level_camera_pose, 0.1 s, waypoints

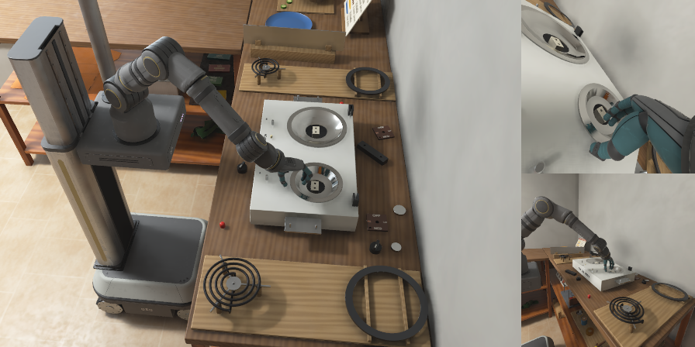R 93 1041 908, 10 100 2, 98 -10 20, 40, tips 12 13 104, 17 66 105, 3 65 105. Base. Camera 1140, 0 74 67, 100 0 0
R523760477510600502598490520040t500500500i500500500m500500500 B500500500

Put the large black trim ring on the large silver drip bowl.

R522751477505600501598494521040i501501500
